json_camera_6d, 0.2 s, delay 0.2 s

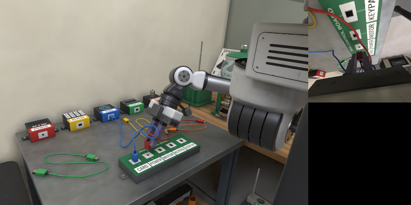R -11 121 680, -43 90 0, 64 30 -71, 18. Base. Camera 1286, 3 -93 -36
{"arm": {"position": [-0.011, 0.121, 0.680], "rotation": [0.644, 0.303, 0.702, 0.635, 0.299, -0.712], "gripper": 0.018}, "base": [0.000, 0.000, 0.000]}

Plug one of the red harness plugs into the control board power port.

{"arm": {"position": [-0.011, 0.121, 0.680], "rotation": [0.645, 0.303, 0.702, 0.635, 0.298, -0.712], "gripper": 0.000}, "base": [0.000, 0.000, 0.000]}
